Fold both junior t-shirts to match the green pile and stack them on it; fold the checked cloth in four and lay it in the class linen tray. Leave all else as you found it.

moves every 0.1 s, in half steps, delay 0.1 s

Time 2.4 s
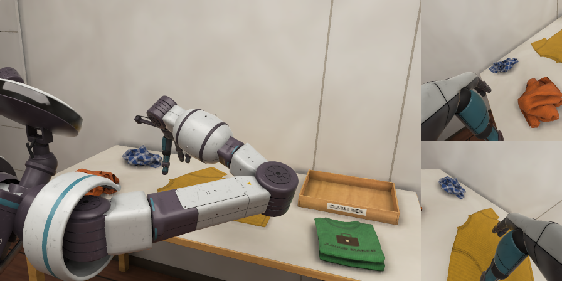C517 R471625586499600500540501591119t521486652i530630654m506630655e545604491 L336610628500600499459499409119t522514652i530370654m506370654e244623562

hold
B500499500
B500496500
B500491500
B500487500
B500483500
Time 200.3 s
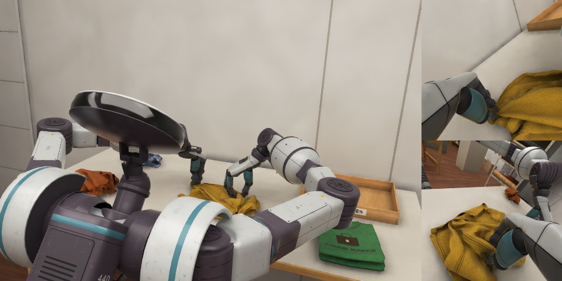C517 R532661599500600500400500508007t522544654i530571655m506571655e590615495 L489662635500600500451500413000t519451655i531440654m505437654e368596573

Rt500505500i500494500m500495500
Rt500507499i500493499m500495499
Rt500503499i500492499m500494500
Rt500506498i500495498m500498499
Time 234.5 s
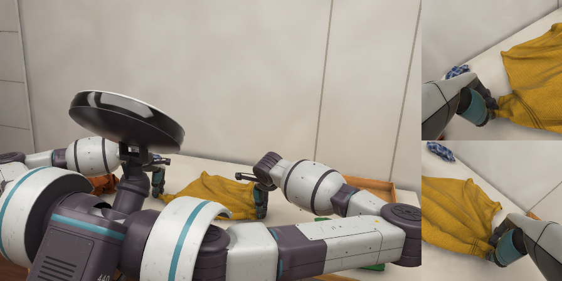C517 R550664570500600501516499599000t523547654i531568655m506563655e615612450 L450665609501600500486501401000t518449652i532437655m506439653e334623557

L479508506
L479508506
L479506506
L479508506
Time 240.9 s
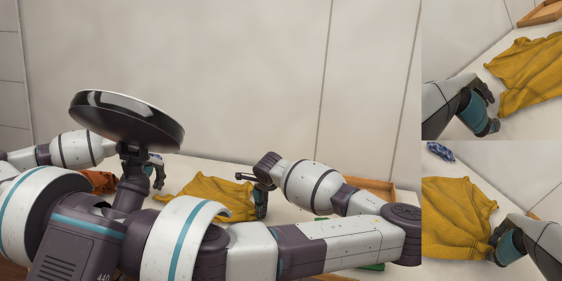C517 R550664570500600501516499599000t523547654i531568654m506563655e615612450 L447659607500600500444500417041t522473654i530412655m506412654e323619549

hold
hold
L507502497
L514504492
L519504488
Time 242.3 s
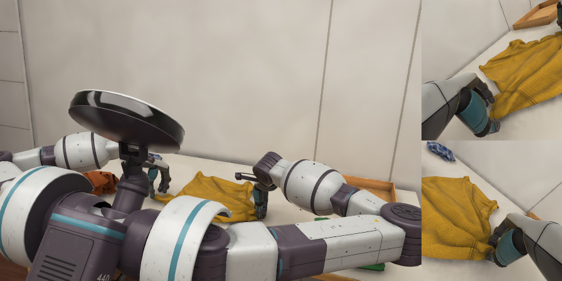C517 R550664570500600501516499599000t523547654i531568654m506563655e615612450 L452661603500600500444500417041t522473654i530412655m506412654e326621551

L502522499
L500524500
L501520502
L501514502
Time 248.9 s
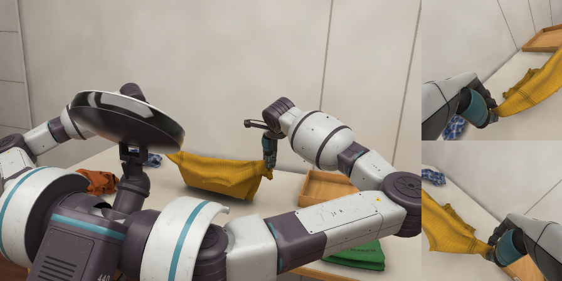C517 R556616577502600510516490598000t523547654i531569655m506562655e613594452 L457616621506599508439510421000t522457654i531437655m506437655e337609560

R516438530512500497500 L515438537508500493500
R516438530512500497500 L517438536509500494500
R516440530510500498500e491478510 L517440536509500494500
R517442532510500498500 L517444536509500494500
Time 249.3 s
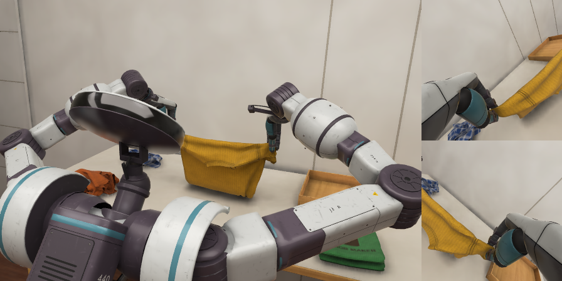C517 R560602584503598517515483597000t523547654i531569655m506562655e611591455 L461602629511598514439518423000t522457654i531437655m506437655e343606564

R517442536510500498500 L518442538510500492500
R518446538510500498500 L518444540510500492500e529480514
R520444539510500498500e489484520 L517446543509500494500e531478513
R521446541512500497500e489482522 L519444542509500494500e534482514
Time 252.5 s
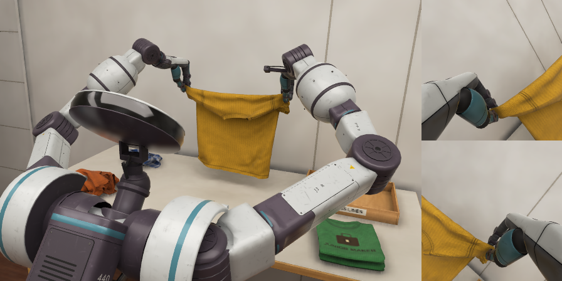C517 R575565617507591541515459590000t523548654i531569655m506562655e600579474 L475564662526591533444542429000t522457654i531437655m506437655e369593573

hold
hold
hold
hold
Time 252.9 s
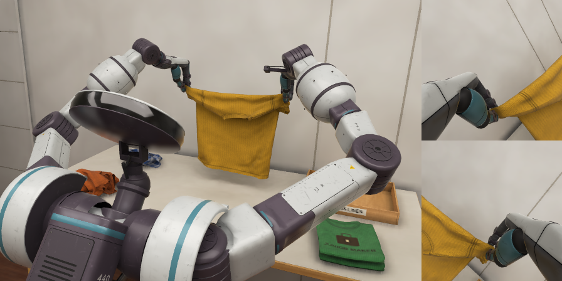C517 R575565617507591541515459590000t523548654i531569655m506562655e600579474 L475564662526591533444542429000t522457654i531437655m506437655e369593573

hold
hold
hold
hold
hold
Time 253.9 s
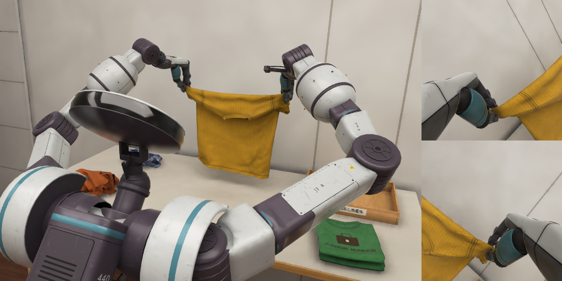C517 R575565617507591541515459590000t523548654i531569655m506562655e600579474 L475564662526591533444542429000t522457654i531437655m506437655e369593573

R469424433 L469424433
R509498516e493500514 L507498519e517492506
R551592611e477536561 L552592613e560526521
R523540551e493510516 L524540549
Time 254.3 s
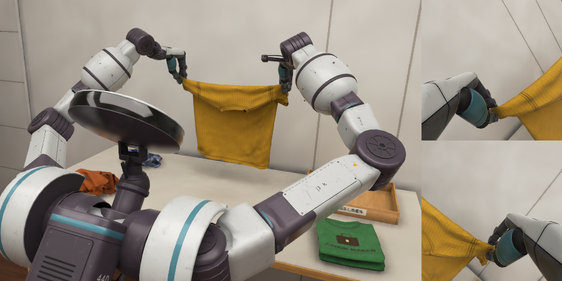C517 R572556611508590542514457589000t523548654i531569655m506562655e600576473 L472555656527590535444544429000t522457654i531437655m506437655e368589573

R469430433e512460454 L468432431
R481448454e504486488 L476450456
R525552552e486538545 L523552553
R516546539e497514514 L519544537m501509496
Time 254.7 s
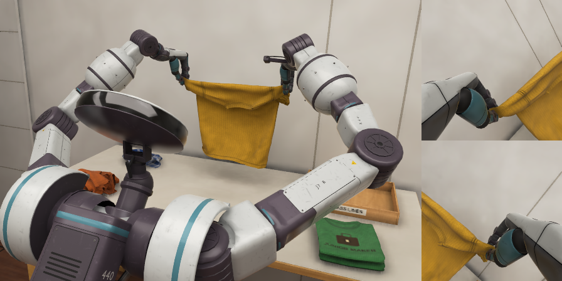C517 R573555613508590542514457589000t523548654i531569655m506562655e600575474 L473555657527590534444544429000t522457654i531437655m506437655e369588573

R479462453e514464454 L479462453
R479448453e507478474 L479448453
R511518522e489524532 L511518522
R534572573 L533572571
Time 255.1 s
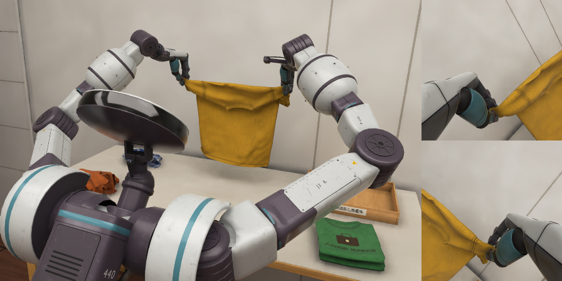C517 R573555613507591541515458590000t523548654i531569655m506562655e600574472 L473555658527590534444543429000t522457654i531437655m506438655e368587572

R531576572 L533574571
R512534530
hold
R491474478
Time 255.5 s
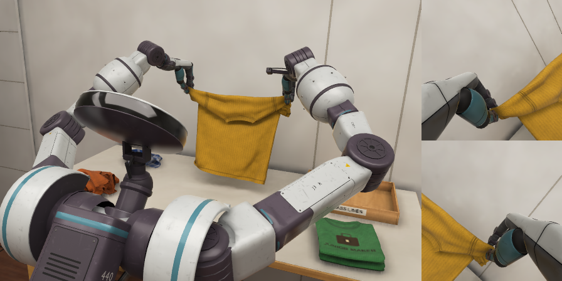C517 R578568624507592540515460590000t523548654i531569655m506562655e598579477 L479567669526591532444541428000t522457654i531437655m506438655e373591574

hold
hold
hold
hold
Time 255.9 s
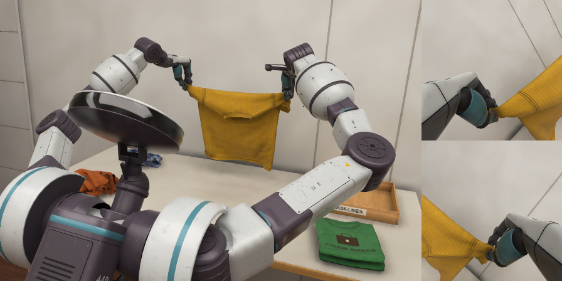C517 R577564621507591541515458590000t523548654i531569655m506562655e598578477 L477564666526590533444543429000t522457654i531437655m506438655e373591574

hold
hold
hold
hold
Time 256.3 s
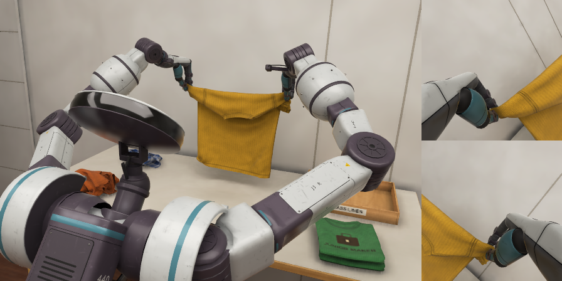C517 R577564621507591541515458590000t523548654i531569655m506562655e598578477 L477564665527590534444543429000t522457654i531437655m506438655e373591574

hold
R500500500 L500500500
R500498500 L500500500
hold
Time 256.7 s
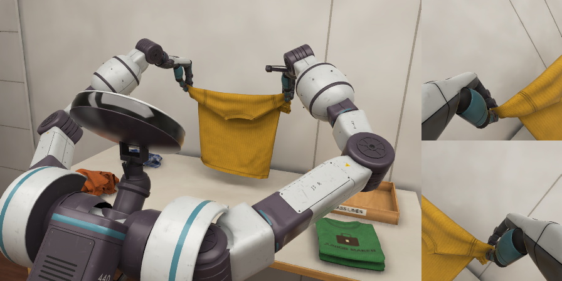C517 R577565622507591541515459590000t523548654i531569655m506562655e598578477 L477565666526591533444542429000t522457654i531437655m506438655e373591574

R501502502
hold
hold
hold
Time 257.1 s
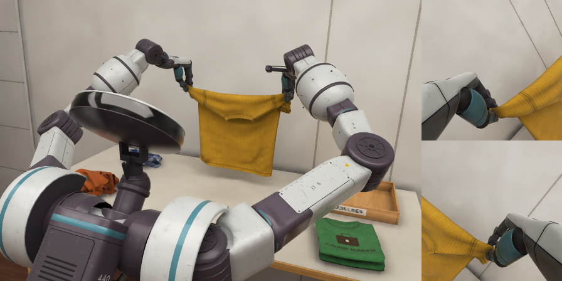C517 R577565622507591541515459590000t523548654i531569655m506562655e598579478 L478565667526591533444542429000t522457654i531437655m506438655e373591574

hold
hold
hold
hold
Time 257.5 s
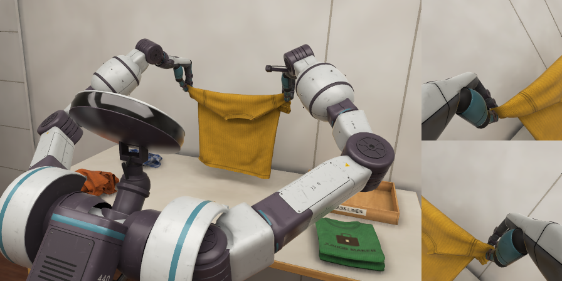C517 R577565622507591541515459590000t523548654i531569655m506562655e598579478 L477565666526591533444543429000t522457654i531437655m506438655e373591574

hold
hold
hold
hold
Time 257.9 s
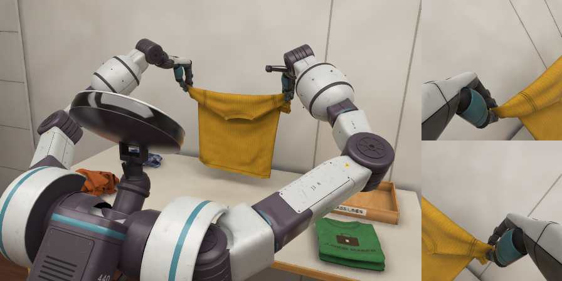C517 R577565622507591541515459590000t523548654i531569655m506562655e598579478 L477565666526591533444543429000t522457654i531437655m506438655e373591574

hold
hold
hold
hold
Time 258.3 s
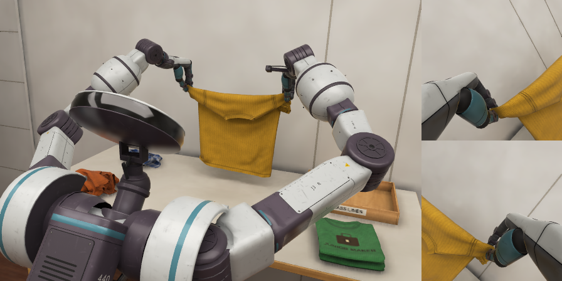C517 R577565622507591541515459590000t523548654i531569655m506562655e598579478 L477565667526591533444543429000t522457654i531437655m506438655e373591574

hold
hold
hold
hold
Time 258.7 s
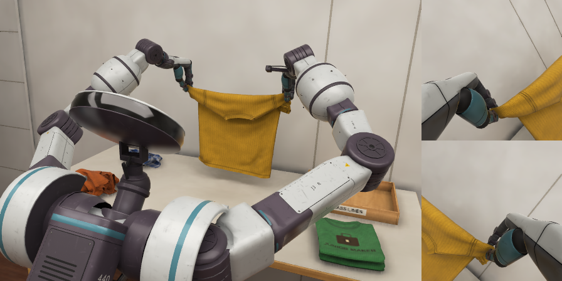C517 R577565622507591541515459590000t523548654i531569655m506562655e598579478 L477565666526591533444543429000t522457654i531437655m506438655e373591574

hold
hold
hold
hold
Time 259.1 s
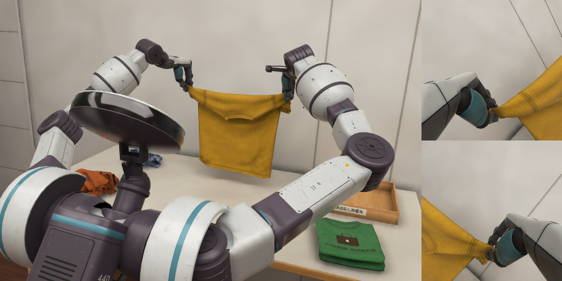C517 R577565622507591541515459590000t523548654i531569655m506562655e598579478 L477565666526591533444543429000t522457654i531437655m506438655e373591574

hold
hold
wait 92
R506498510502500499500 L506498510502500499500
R512496523506500500500 L512496523504500499500
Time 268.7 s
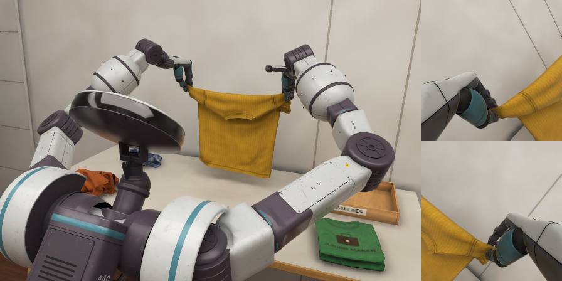C517 R577565622507591541515459590000t523548654i531569655m506562655e598579478 L477565666526591533444543429000t522457654i531437655m506438655e373591574

R518494534508500499500 L516494535505500496500
R522494539508500499500 L518494540507498495500
R518492540510500498500 L521492541507498495500
R518492540510500498500e487500520 L518492540509500494500
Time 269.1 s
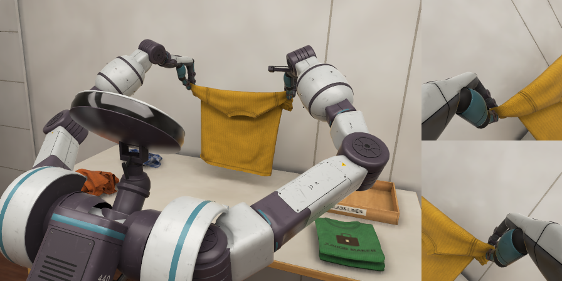C517 R581563629508589545514454588000t523548654i531569655m506562655e596580481 L481563673528589536445546430000t522457654i531437655m506438655e378591575

R520492539510500498500e487498516 L518490540509500494500
R520490539510502498500 L518492540508500493500
R521494541510502498500 L521492541509500494500
R521494541510500498500 L519494542509498494500
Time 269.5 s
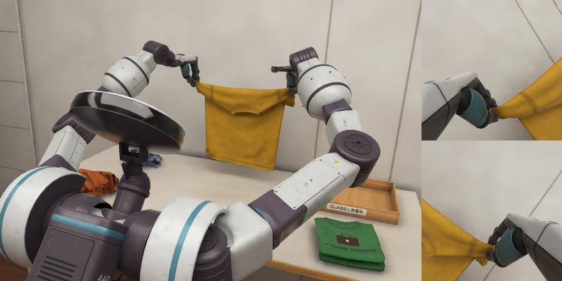C517 R585561638509586551514448585000t523548654i531569655m506562655e592579486 L485561682532586540447552433000t522457654i531437655m506438655e386591577

R516496535510500498500 L518494534507498495500t502473491
R514494524508502499500 L512496525505500496500
R507494512 L507494512506500498500m500509495e506494500
R501496504 Li497517493
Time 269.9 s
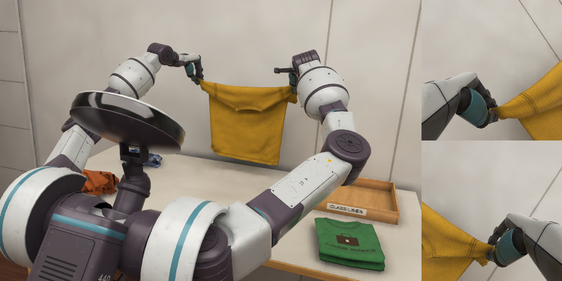C517 R589560646509583556514444581000t523548653i531569655m506562655e589581491 L489560690535583544449556435000t522456654i532437655m506438656e393590577

hold
R500500500502500499500
L501502502
hold
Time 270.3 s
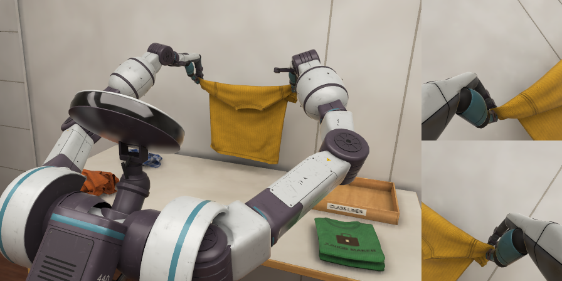C517 R589560646510582557514443581000t523548653i531569655m506562655e589580491 L489560691535582545449557435000t520456654i528437655m505438655e392589577

hold
R499498498
hold
hold
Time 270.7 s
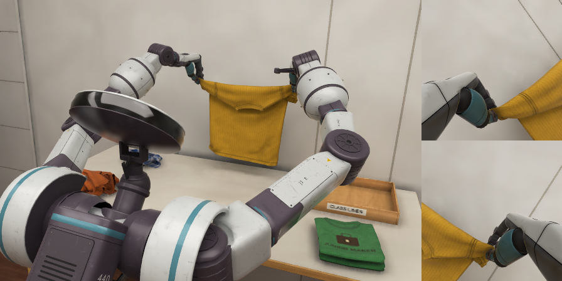C517 R589560646510582557514442580000t523548653i531569655m506562655e589581491 L489560691535582545449557435000t520456654i528437655m505438655e392590577

R499500498 L500498500
R499498496 L499496498
hold
hold
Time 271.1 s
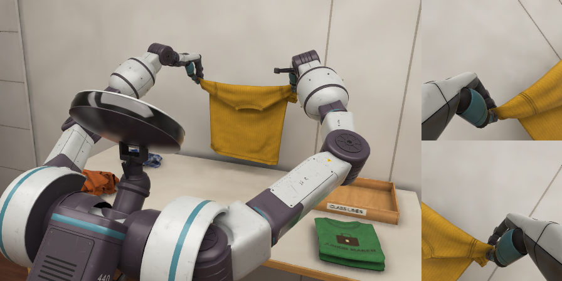C517 R589560646510582557514442580000t523548653i531569655m506562655e589581491 L489560691535582545449557435000t520456654i528437655m505438655e392589577

hold
hold
hold
hold
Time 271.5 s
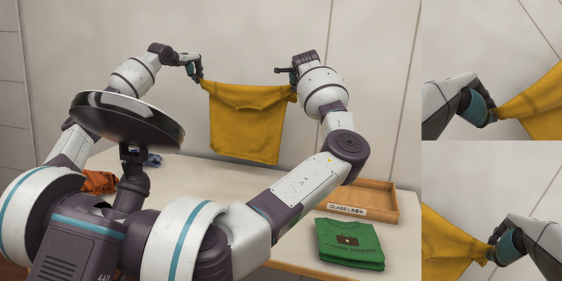C517 R589560646510582557514442580000t523548653i531569655m506562655e589581491 L489560691535582545449557435000t520456654i528437655m505438655e392589577

L499500498
hold
R500504494497500499500 L498506494498500501500
R499510487 L497510488
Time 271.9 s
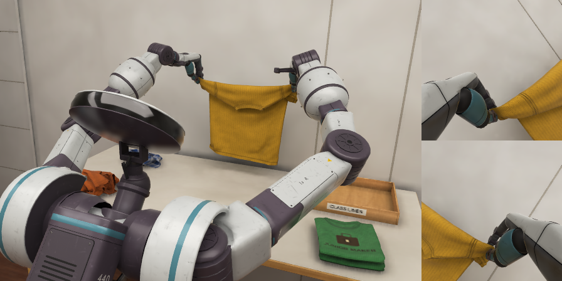C517 R589560646510582557514442580000t523548653i531569655m506562655e589581491 L489560690535582545449557435000t520456654i528437655m505438655e392589577

R496514480496500501500 L497514482496500501500
R495518476494500502500 L497518475494502502500
R494522470494498500500 L494522468495502504500
R492526464494498500500 L488526464495502504500
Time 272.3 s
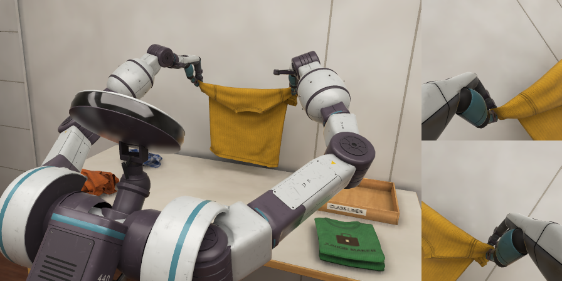C517 R588563642510583554514445582000t523548653i531569655m506562655e592582488 L489563686534584543449555434000t520456654i528437655m505438655e389592577

R488528460492498501500e524506469 L487530458493502505500
R486530454490498502500e526502462 L484532455493502505500
R479528448493498503500 L479530448493504505500
R475528443493496503500 L476526445493506503500e446512489
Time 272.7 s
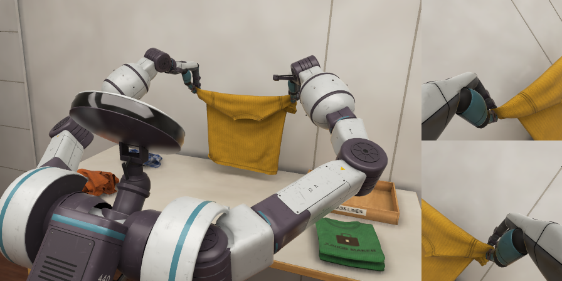C517 R586569633509586550513449585000t523548653i531569655m506562655e597584481 L486570678531586540446551433000t520456654i528437655m505438655e380596576

R474528441490494502500 L472526442491506506500
R474524441490494502500 L472524442493506505500
R472526442492494501500 L472526440493508505500
R472526442492492501500 L472526442493508505500
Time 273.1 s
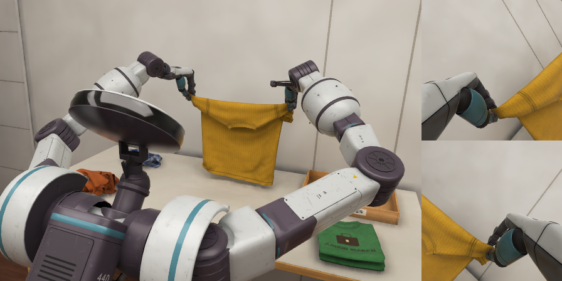C517 R580575620506589546511454588000t523548653i531569655m506562654e604586472 L480575665530589535442546433000t520456654i528437655m505438655e368600574

R474526441490492502500e521508461 L472524442491508506500
R474526441490492502500e518504460 L472526442491508506500e455506484
R473528444490492502500e517506463 L473528444491508506500
R477530447490492502500e514510466 L474530446491508506500
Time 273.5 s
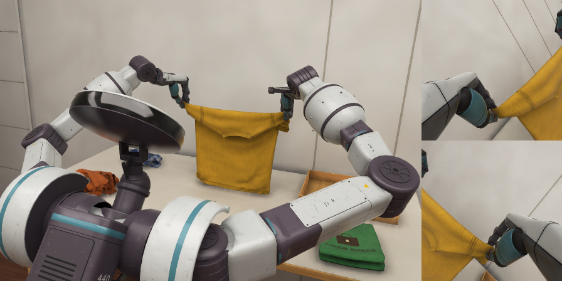C517 R574581607504591541507459591000t523548653i531569655m506562654e608589463 L474581652528591530437541434000t520456654i528437655m505438655e358603571

R477534449490490502500e514510466 L477536447492510507500
R476534451490490502500 L477534447492510507500
R478536451489490500500 L477536447492510507500
R478536451487490501500 L475536448492510507500
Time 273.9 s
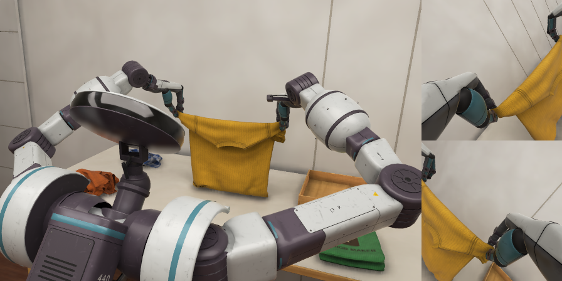C517 R569588596501593536501464593000t523548654i531569655m506562654e612591455 L469588640526594524431535437000t520456654i528437655m505438655e349606567

R478538451487490501500 L475538448492510507500
R476538451489490500500 L475536448492510507500e464504480
R478536451489490500500 L475536450493510509500e463502478
R477534449489488500500 L477534447493512509500
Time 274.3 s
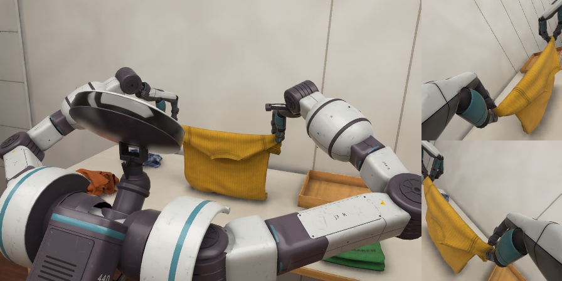C517 R564597584499596528494472596000t523548654i531569655m506562654e614594448 L464597628522596518425529440000t520456654i528437655m505438655e341608562

R477534449489488500500 L477536447492512507500
R478538451489488500500 L475538448492512507500
R479536453489488500500e506504472 L475538448493512509500
R476536451489488500500 L477536447493512509500
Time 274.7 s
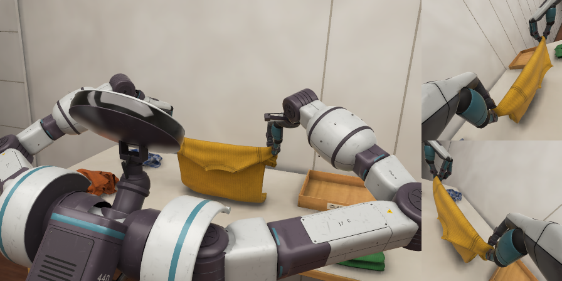C517 R559604573498598522486478597000t523548654i531569655m506562654e616597441 L458605616518598513419522445000t520456654i528437655m505439655e334610557

R478534451489488500500 L477536447492514507500
R478538451488486498500 L475536448492514507500
R476536451490486497500 L477536449495514509500
R476536451490486497500 L477536447495514509500
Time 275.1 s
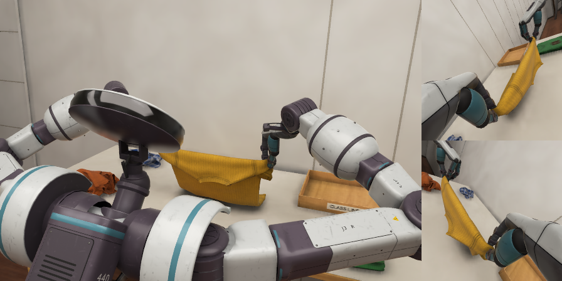C517 R554613562497599514477485596000t523548654i531569655m506561654e617599435 L453613604513599507413515453000t521456654i528437655m505439655e327612552

R477534449488486498500 L476534445495514509500
R477532449488486498500e504502477 L474532446494514511500e474496478
R475532450488486498500e503502480 L476530445494514511500
R475530450490486497500e502500478 L476528445496514510500
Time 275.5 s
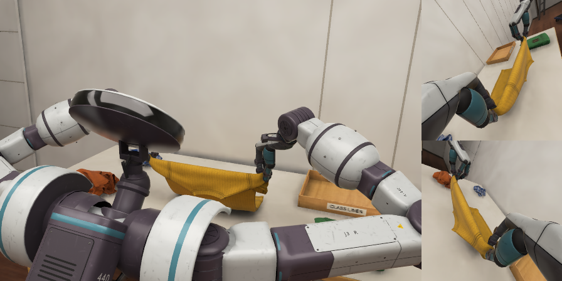C517 R549620550498600507467493594000t523548654i531569655m506561654e618601430 L447621592507600503408507461000t521456654i528437655m505439655e321612547

R475528448490486497500e501500480 L475528443496516510500
R473526444488486496500 L474526440496516510500
R473526444488484496500 L472526440496516510500
R473524444490484496500 L472524442496516510500
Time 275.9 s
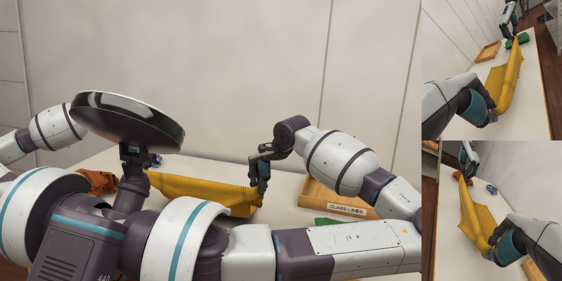C517 R543627538501600500457500590000t524548654i531569655m506561654e619602425 L442627579499600500404500472000t521456654i528437655m505439655e316612542

R474528446490484496500 L474528441496514510500
R475530448490484496500 L476530445496514510500
R476534451489486494500 L479536448496516510500
R478540455489486494500 L479540453498514512500
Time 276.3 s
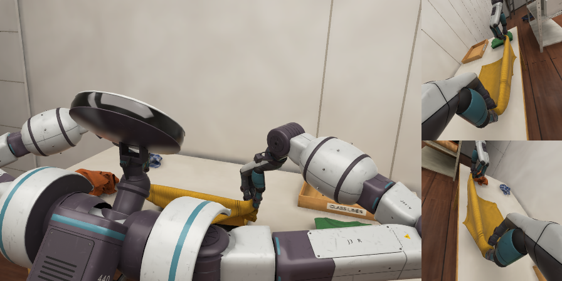C517 R537633526505600494447508584000t524548654i531569655m506561654e619603422 L436633566492600499402492482000t521456654i528437655m505439655e311612537

R478548457490486496500e501504491 L479548454498514512500e486494482
R481554458491488495500 L481554458497514510500
R485554467494490496500 L487554467499512507500
R489554478497490497500 L490556476500508504500
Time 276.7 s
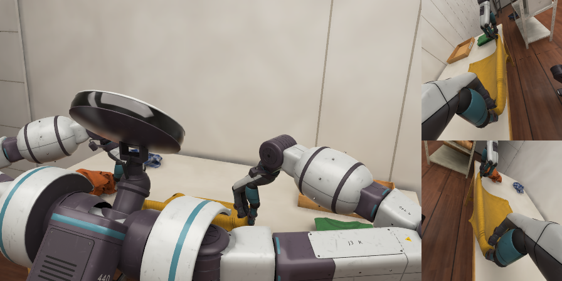C517 R533643516510599488439516578000t524548654i531569655m506560654e619605420 L432643555484599499401484493000t521456654i528436655m505439655e308612533

R495552487 L493552488499506503500
R496546491498496501500 L494546491498506501500
R500540494498496501500 L499540496
R499534496500496500500 L499534498500502500500
